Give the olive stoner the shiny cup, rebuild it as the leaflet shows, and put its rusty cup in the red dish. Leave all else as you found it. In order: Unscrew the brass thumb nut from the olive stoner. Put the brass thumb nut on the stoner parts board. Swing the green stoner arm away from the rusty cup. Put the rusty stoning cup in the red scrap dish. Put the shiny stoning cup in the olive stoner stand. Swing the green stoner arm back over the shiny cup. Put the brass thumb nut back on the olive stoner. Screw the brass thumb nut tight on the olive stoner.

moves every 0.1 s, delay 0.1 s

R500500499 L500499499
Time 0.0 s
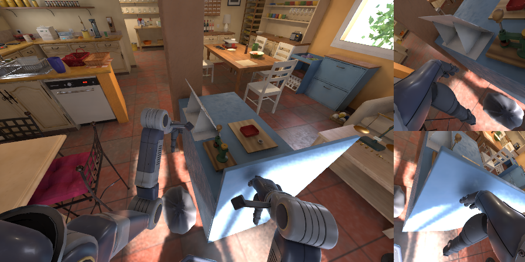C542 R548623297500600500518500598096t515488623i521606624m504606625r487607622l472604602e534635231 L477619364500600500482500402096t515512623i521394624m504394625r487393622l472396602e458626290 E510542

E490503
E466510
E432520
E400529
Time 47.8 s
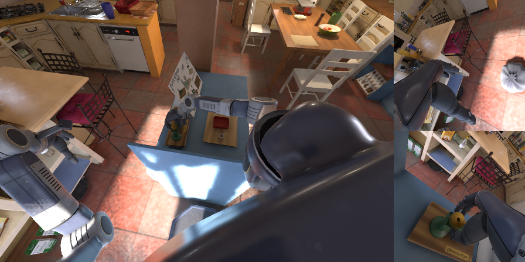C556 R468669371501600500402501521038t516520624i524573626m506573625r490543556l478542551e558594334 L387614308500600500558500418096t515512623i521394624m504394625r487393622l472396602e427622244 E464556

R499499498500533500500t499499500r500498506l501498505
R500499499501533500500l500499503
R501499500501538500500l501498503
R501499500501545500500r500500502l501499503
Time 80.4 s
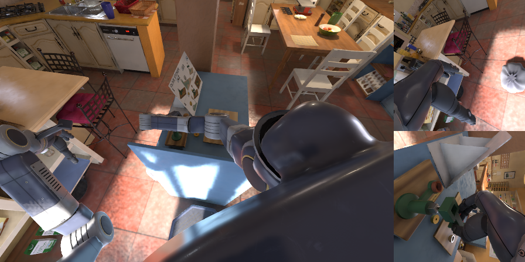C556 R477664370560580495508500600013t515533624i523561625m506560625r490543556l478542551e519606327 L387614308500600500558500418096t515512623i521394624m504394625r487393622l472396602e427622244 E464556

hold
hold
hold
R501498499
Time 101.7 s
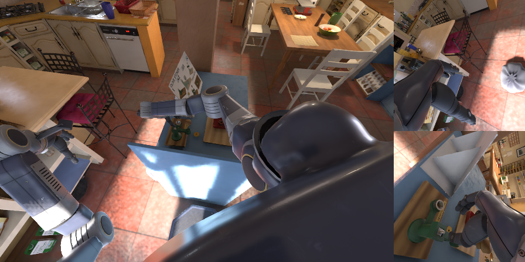C556 R470663376539592492522499598047t515516624i524578626m506578625r490540566l479539559e518587338 L387615308500600500558500418096t515512623i521394624m504394625r487393622l472396602e427622244 E464556

R505509484497493488500
R505506492
hold
R501499500500500500500
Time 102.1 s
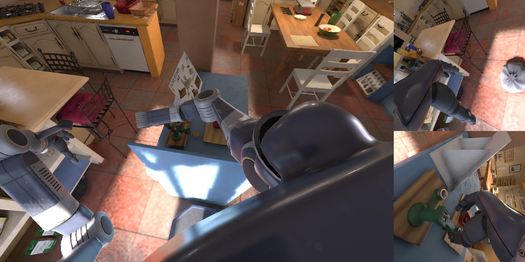C556 R471665371552585493513500599047t515516624i524578626m506578625r490540566l478539559e512589336 L387615308500600500558500418096t515512623i521394624m504394625r487393622l472396602e427622244 E464556

hold
R501500499t500504500i500495500m500496500
R506507498t500505500i500494500m500495500e501501500
R511515497t500505500i500494500m500495500e504505499
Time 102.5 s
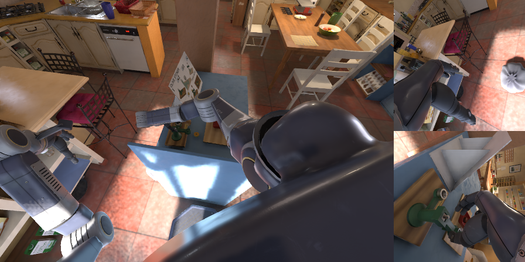C556 R471666371552585493513500599043t515518624i524575626m506575625r490540566l478539559e512589336 L387615308500600500558500418096t515512623i521394624m504394625r487393622l472396602e427622244 E464556

R513517497t500504500i500494500m500495500e506508498
R512515498t500504500m500495500e505508498
R510512499t500504500e504506498
R508509498i500497499e502503499
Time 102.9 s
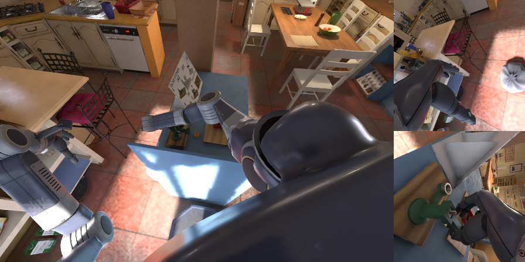C556 R476673370552585493513500599031t515523624i524568626m506569625r490540566l478539559e515591335 L387614308500600500558500418096t515512623i521394624m504394625r487393622l472396602e427622244 E464556

R504505498t500507499i499496499m500497499r500501498l501501498e501502499
Rt500501500i500501500m500499500r500501500l501500500
R501499499i500502500l500500501
Rm500501500r500500501
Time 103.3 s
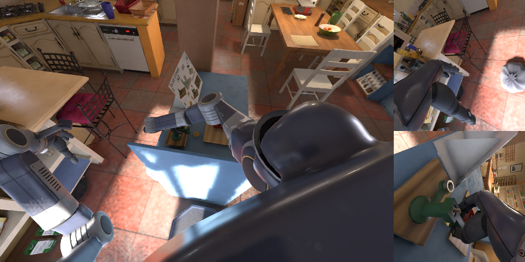C556 R478675370552585493513500599025t515527624i524567625m506567625r490541566l479539559e516592335 L387614308500600500558500418096t515512623i521394624m504394625r487393622l472396602e427622244 E464556

Rm500501500
Re502509495
Re506518491
Re507521489
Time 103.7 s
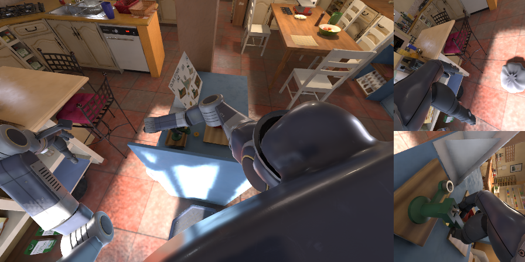C556 R478675370552585493513500599027t515526624i524568625m506568625r490541566l478539560e517594335 L387614308500600500558500418096t515512623i521394624m504394625r487393622l472396602e427622244 E464556

Re505520488
Re504519487
Re502519486
Re501518486
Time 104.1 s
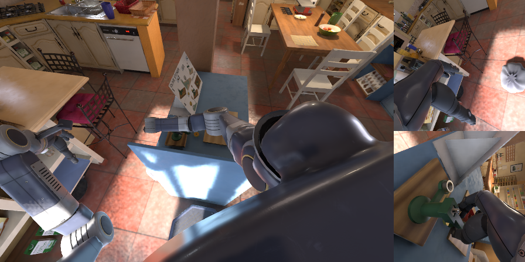C556 R478675370552585493513500599027t515526624i524568625m506568625r490541566l478539560e520603330 L387614308500600500558500418096t515512623i521394624m504394625r487393622l472396602e427622244 E464556

Re500517485
Re498516484
hold
Re498505495
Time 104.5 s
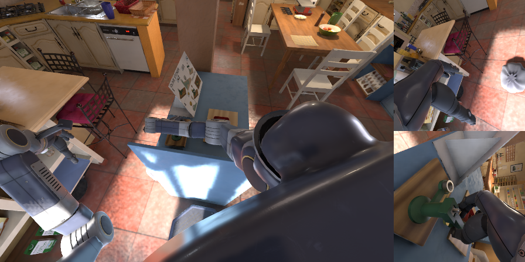C556 R478675370552585493513500599027t515526624i524568625m506568625r490541566l478539560e520611323 L387614308500600500558500418096t515512623i521394624m504394625r487393622l472396602e427622244 E464556

hold
hold
hold
Rt500502500m500499500
Rt500511500i500491500m500490500
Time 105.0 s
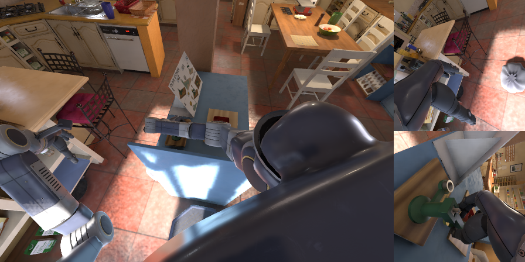C556 R478675370552585493513500599027t515526624i524568625m506568625r490541566l478539560e520612322 L387614308500600500558500418096t515512623i521394624m504394625r487393622l472396602e427622244 E464556

Ri500489500m500489500
Rt500505500i500493500m500495500
Rt500503499i499500500
Rt501512496i499497498m499495497r500500498l501500498
Rt502520493i499492497m499491496r500500497
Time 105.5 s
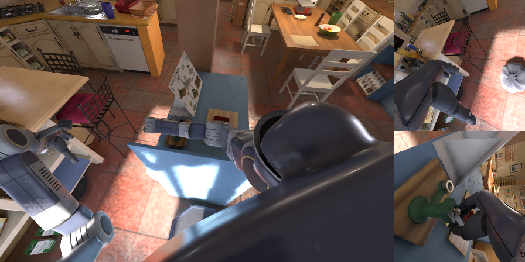C556 R478675370552585493513500599016t515531625i524561626m507562626r490541566l478539560e520612322 L387614308500600500558500418096t515512623i521394624m504394625r487393622l472396602e427622244 E464556

Rt502523491i499490496m499489495r500500497l501500497
Rt502521492r500500497
R500496499500500499500t502521492i498490497r500500497l501500497
R500493499499500497500r500500497
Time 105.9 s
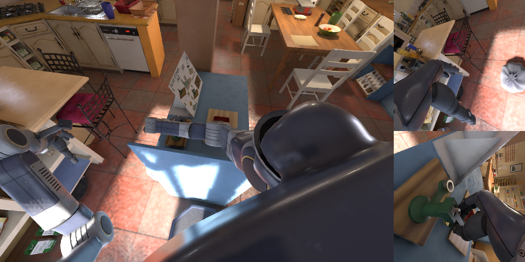C556 R478675370552585493513500599013t515534624i524561625m506561625r490540563l479539557e520612322 L387614308500600500558500418096t515512623i521394624m504394625r487393622l472396602e427622244 E464556

R500488500499500496500r500500497l500500498
R500484500500500496500r500500497l500500498
R500482499
R500481499r500501498l500501498
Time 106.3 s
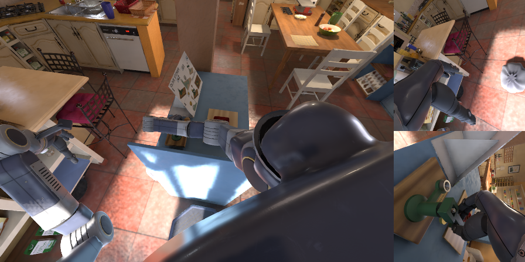C556 R478671370557582492513501599013t515534624i524561625m506561625r490540559l479539554e519610323 L387614308500600500558500418096t515512623i521394624m504394625r487393622l472396602e427622244 E464556

R501482499
R501485499500501499500
R501490499i498489496m500489495r499501499l500501499
R500494498500500500500
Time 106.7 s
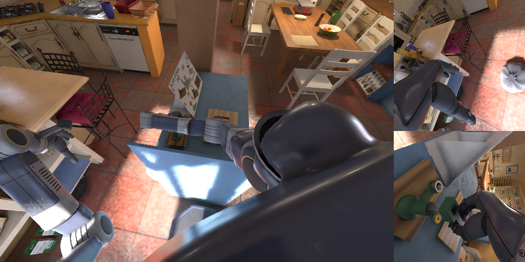C556 R478664370557582492513500599013t515534624i524561625m506561625r490541557l479540552e519609324 L387614308500600500558500418096t515512623i521394624m504394625r487393622l472396602e427622244 E464556

hold
Rr500501499l500501500
R501499499
hold
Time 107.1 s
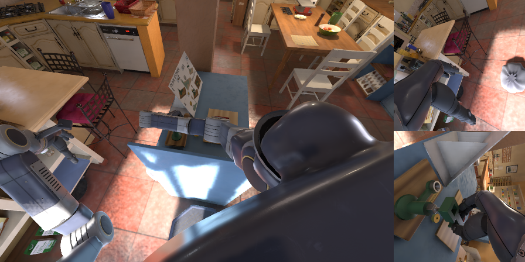C556 R478663370557582492513500599013t515534624i523561625m507561625r490542556l478542551e520609324 L387614308500600500558500418096t515512623i521394624m504394625r487393622l472396602e427622244 E464556

hold
R500499499
hold
hold
R501498499501497499500
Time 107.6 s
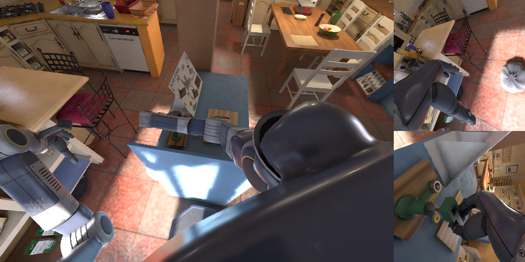C556 R478663370557581492513500599013t515534624i523561625m507561625r490543556l478542551e519609324 L387614308500600500558500418096t515512623i521394624m504394625r487393622l472396602e427622244 E464556

R501498499502494499500
R501498500501491499500
R501498501500488500500
R500498502500485500500
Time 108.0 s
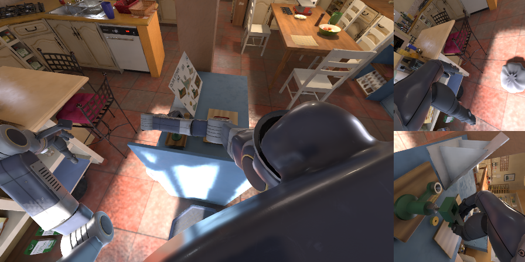C556 R478663370559581499502499600013t515534624i523561625m507561625r490543556l478542551e522610324 L387614308500600500558500418096t515512623i521394624m504394625r487393622l472396602e427622244 E464556

R501499504501482500500e519501503
R500499505501479500500
R500499505500476499500t500521492
R498499505500474499500
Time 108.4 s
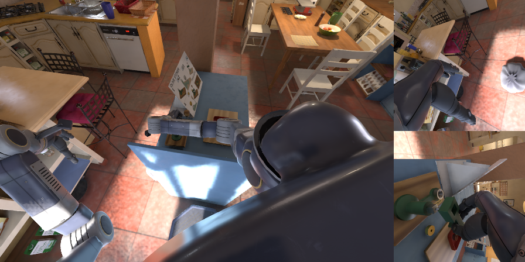C556 R477663373557581517473498596013t515534624i523561625m507561625r490543556l478542551e531611324 L387614308500600500558500418096t515512623i521394624m504394625r487393622l472396602e427622244 E464556

R498499505500473500500
R497499505500472500500e532495502
R496498505500471500500e532491504
R495498505500471500500e530489503
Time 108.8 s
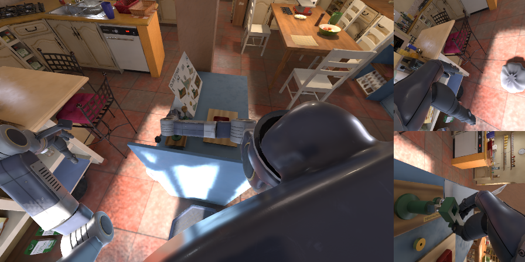C556 R475664377546580539436499577013t515534624i523561625m507561625r490543556l478542551e545611324 L387614308500600500558500418096t515512623i521394624m504394625r487393622l472396602e427622244 E464556

R495499504500472500500e527487504
R495499503501474500500e524484506
R495498502501475500500
R495498501500477500500
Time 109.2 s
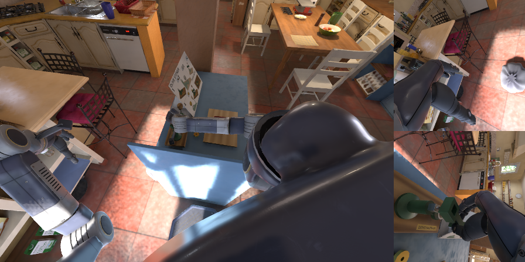C556 R472664380526579555411499545013t515534624i523561625m507561625r490543556l478542551e557606326 L387614308500600500558500418096t515512623i521394624m504394625r487393622l472396602e427622244 E464556

R495498501500480501500
R496498501500484501500
R497498500500488500500
R498498499500492500500
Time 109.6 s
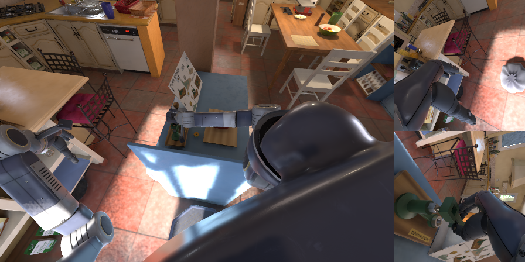C556 R470664381510579560402499518013t515534624i523561625m507561625r490543556l478542551e562598329 L387614308500600500558500418096t515512623i521394624m504394625r487393622l472396602e427622243 E464556

R498498498500495500500
R500499498500497500500
R500498498
hold
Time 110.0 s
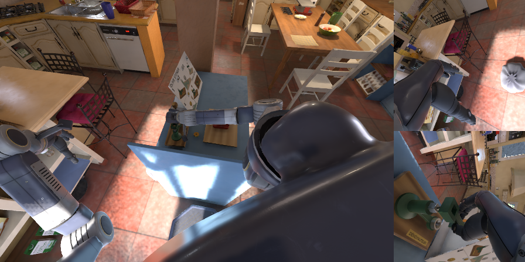C556 R469664381506579561401499511013t515534624i523561625m507561625r490543556l478542551e563594331 L387615308500600500558500418096t515512623i521394624m504394625r487393622l472396602e427622243 E464556

hold
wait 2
R499498498
hold
hold
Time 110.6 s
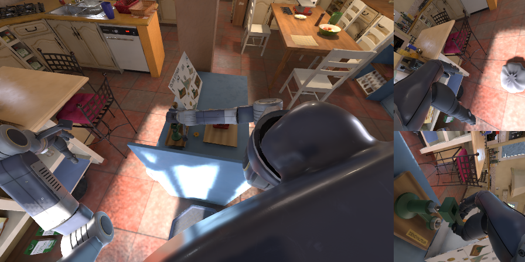C556 R469664381506579561401499511013t515534624i523561625m507561625r490543556l478542551e563594332 L387614308500600500558500418096t515512623i521394624m504394625r487393622l472396602e427622243 E464556

R500498498
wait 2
R500501498500500501500
R500505498
R500507498
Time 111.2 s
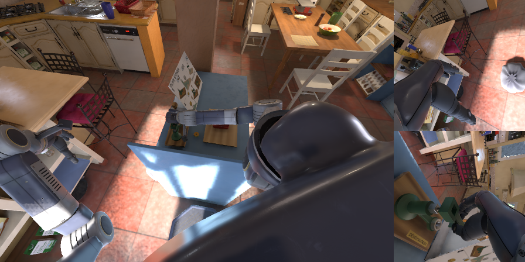C556 R469665381505580560401498511013t515534624i523561625m507561625r490543556l478542551e563595331 L387614308500600500558500418096t515512623i521394624m504394625r487393622l472396602e427622243 E464556

R500507498t501520493i499490497m499488495
R500506498
R500506498
R500506498
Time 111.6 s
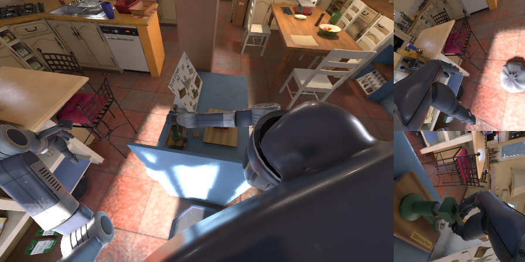C556 R469669381505580560401498511013t515534624i524561625m507561626r490543556l478542551e562597330 L387614308500600500558500418096t515512623i521394624m504394625r487393622l472396602e427622243 E464556

R500505498
R501503498
hold
hold
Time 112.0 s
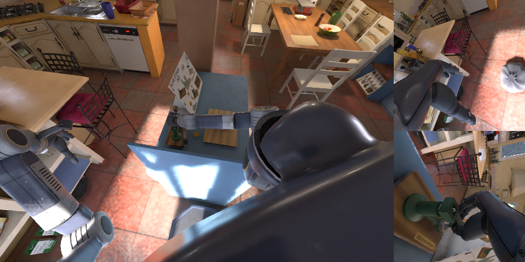C556 R469671381505580560401498511013t515533624i524561625m507561626r490543556l478542551e562600329 L387614308500600500558500418096t515512623i521394624m504394625r487393622l472396602e427622243 E464556

hold
R500501498
R500504498
R500506498499500501500
R500505499498500501500
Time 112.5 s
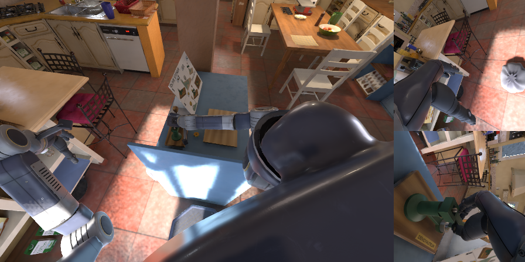C556 R469673381505580560401498511013t515533624i524561625m507561626r490543556l478542551e561601328 L387614308500600500558500418096t515512623i521394624m504394625r487393622l472396602e427622244 E464556

hold
hold
hold
hold
R500499498e499507495
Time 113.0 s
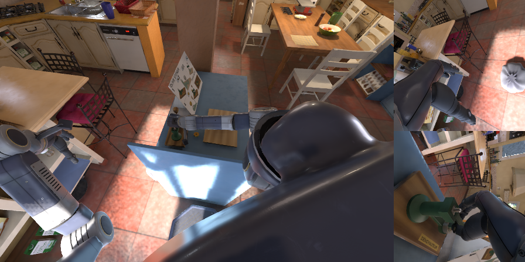C556 R469674381504581559401497511013t515533624i524561625m507561626r490543556l478542551e561601328 L387614308500600500558500418096t515512623i521394624m504394625r487393622l472396602e427622243 E464556

Re500514490
Re500515488
Re499513489
hold
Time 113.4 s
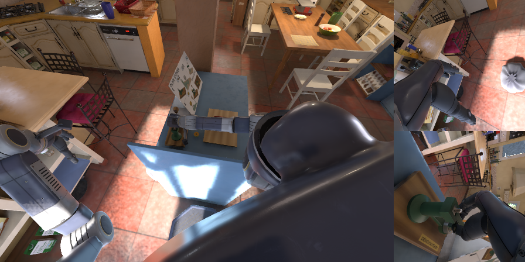C556 R469674381504581559401497511013t515533624i524561625m507561626r490543556l478542551e561605324 L387614308500600500558500418096t515512623i521394624m504394625r487393622l472396602e427622244 E464556

hold
Rt501518494i498491497m499489495
Rt500508498i499496499m499495498
Rt500499500i500501500m500501500
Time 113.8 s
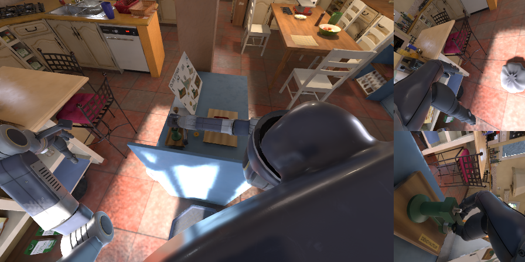C556 R469674381504581559401497511013t515533624i524561625m507561626r490543556l478542551e561607323 L387614308500600500558500418096t515512623i521394624m504394625r487393622l472396602e427622244 E464556

R500499499500499500500t500499500i500502500m500502500
Rt500498500i500503500m500503500
Rt500497500i500504500m500504500
Rt500491500i500509500m500509500r500498502l500499501
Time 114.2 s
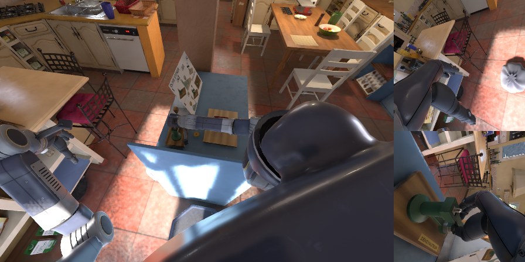C556 R468674381504581559401497510018t515531625i524563626m507563626r490543556l478542551e561606324 L387614308500600500558500418096t515512623i521394624m504394625r487393622l472396602e427622244 E464556

R501498498t500487500i500512500m500512500r500498506l500499503
R500492493i500509500l500499503
R500485487l501498506
R500476479500501500500r500500502
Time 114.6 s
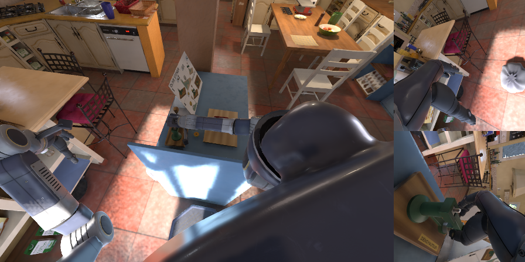C556 R468673380504581559401497510042t515519625i524575626m507575626r490540561l478541554e562606323 L387614308500600500558500418096t515512623i521394624m504394625r487393622l472396602e427622244 E464556

R503469476499501500500r500500502l500500503
R514470483492500500500r500500502l500500502
R526478494484499500500r500500502
R527489501483499501500t500501500r500500502l501500501e517441528
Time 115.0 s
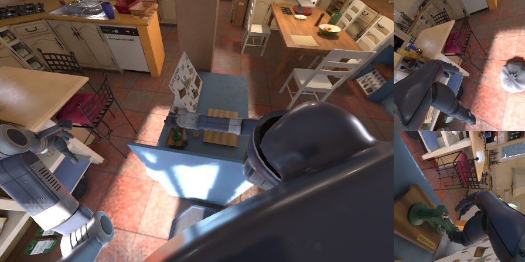C556 R471662372504583555401497511045t515517625i524576626m507577626r490540564l478539558e569602323 L387614308500600500558500418096t515512623i521394624m504394625r487393622l472396602e427622244 E464556

R523497505486499501500
R520501506488500500500
R519501505488500500500e497459516
R520507506488500501500e500481506
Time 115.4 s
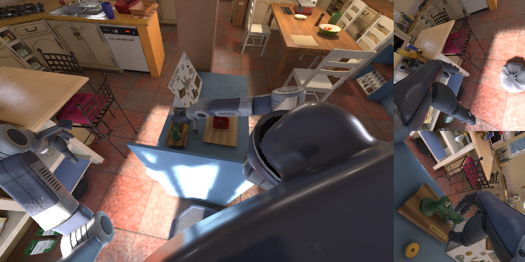C556 R481660372502593535400499510044t515518625i524576626m507577626r490540566l479539559e574580332 L387614308500600500558500418096t515512623i521394624m504394625r487393622l472396602e426622244 E464556

R522517507488500501500e506514492
R523525505487500501500
R523529505487500501500
R524533506486499501500
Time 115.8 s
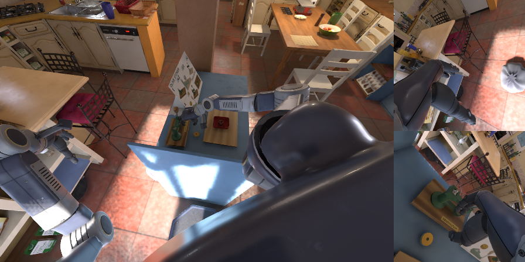C556 R491667375501598518401500510044t515518625i524576626m507577626r490540566l479539559e576582331 L387614308500600500558500418096t515512623i521394624m504394625r487393622l472396602e427622244 E464556

R520533504488499501500
R512532501493499501500
R506527500497500500500e484516499
R502522499e486511501
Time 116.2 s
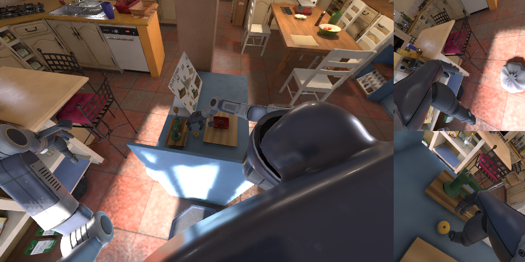C556 R499682377499600501400499509044t515518625i524576626m507577626r490540566l479539559e571596326 L387614308500600500558500418096t515512623i521394624m504394625r487393622l472396602e426621244 E464556

R500514499
R500506498
hold
hold
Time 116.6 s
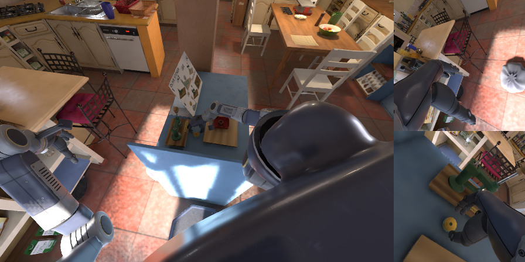C556 R499689377500600500400500509044t515518625i524576626m507577626r490540566l479539559e568600325 L387614308500600500558500418096t515512623i521394624m504394625r487393622l472396602e427622244 E464556

R500500499
R500509499t500498500i500501500m500501500
R499518499
R500519499
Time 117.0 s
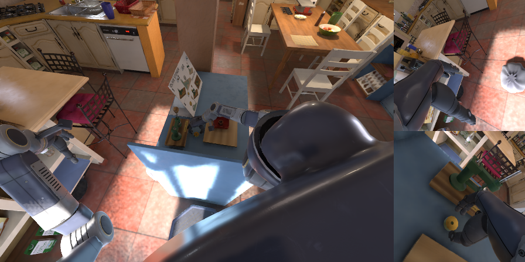C556 R499692377500600500400500509045t515517625i524577626m507577626r490540566l479539559e567601325 L387614308500600500558500418096t515512623i521394624m504394625r487393622l472396602e427622244 E464556

R500515499
R500508498
hold
hold
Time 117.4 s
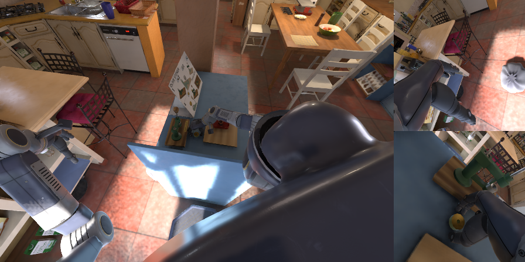C556 R499698377500600500400500509047t515516625i524577626m507578626r490540566l479539559e562605324 L387614308500600500558500418096t515512623i521394624m504394625r487393622l472396602e427622244 E464556

Rt500505500i500495500m500494500
Rt500509500i500492500m500491500
Rt501511498i499495499m499494498r500500499l500500499
R500499499t500503500i500497500m500496500r500500501l500499500
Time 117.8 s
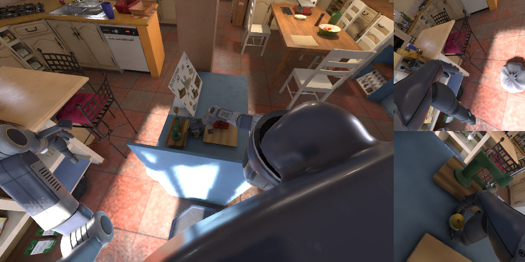C556 R499697377500600500400500509034t515522625i524571626m507571626r490540566l479539559e562605324 L387614308500600500558500418096t515512623i521394624m504394625r487393622l472396602e427622244 E464556

Rt500506499i500496500m500495499r500500501
Rt501520494i499488497m500488496r500500498l500500498
Rt503535487i498483495m499482493l501500497
Rt504535486i498484495m499482493r500500497l501501497
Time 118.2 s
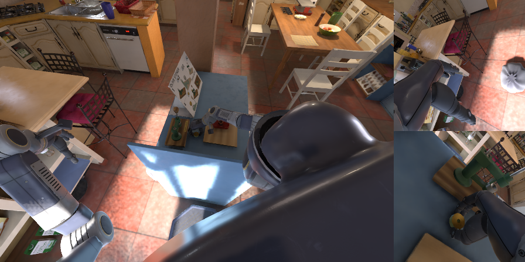C556 R499698377500600500400500509029t515525624i524568625m507569625r490540565l478539558e562605324 L387614308500600500558500418096t515512623i521394624m504394625r487393622l472396602e427622244 E464556

R500497499t503531488m499483493r500500497l501501497
R500489499t502523493i499489497m500487495r500500497
R499478498500499500500t502520495i499490498m500488496r500500497l500500498e511486506
R493468492500495500500t501518495i499492498m500489496r500500497l500500498
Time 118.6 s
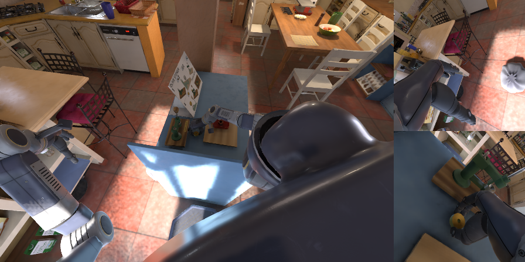C556 R499695377500600500400500509028t515526624i524568625m507569625r490540561l479540555e564604324 L387614308500600500558500418096t515512623i521394624m504394625r487393622l472396602e427622244 E464556

R487460484500491500500t501517495m499490497l500501498
R482456477500487500500t501517495i499493498m499491497r500501497l500501498
R478455474500484499500t502518495m499490497e505473514
R474455475500483499500t502521494i498491498m500488496l500501499e497473517
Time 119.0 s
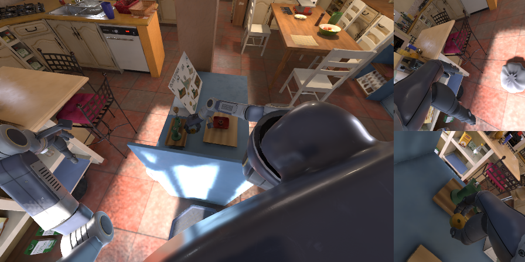C556 R493678370500600500400500494029t515525624i524568625m506569625r490541558l479541552e570595327 L387614308500600500558500418096t515512623i521394624m504394625r487393622l472396602e426622244 E464556

R470459480499482500500t502522493i498489497m500487495r500501499e487478518
R466471494499480500500l500501499e469488521
R463484507500478500500r499501499e453495522
R464491513500480500500r499501499e446499519
